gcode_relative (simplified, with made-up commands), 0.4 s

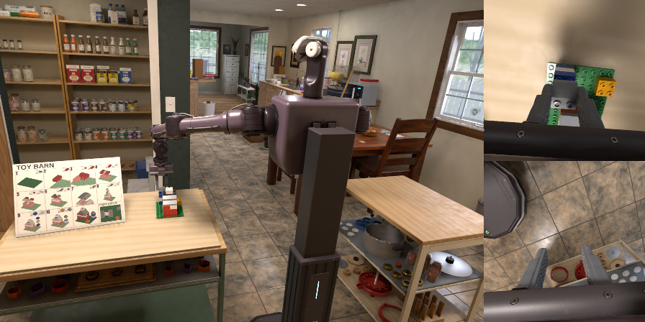R 509 -203 123, 0 0 -100, 96 -30 0, 44. L 488 542 110, 0 -1 -100, 1 -100 1, 30. Base. Camera -1032 598 789, 90 -28 -33, -28 -96 5

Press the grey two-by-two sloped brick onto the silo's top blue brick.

T1 G91 G1 X0.3 Y0.0 Z-0.2
T2 G91 G1 X-1.1 Y0.4 Z-1.4 A0.0 B0.0 C-1.1 S0.2
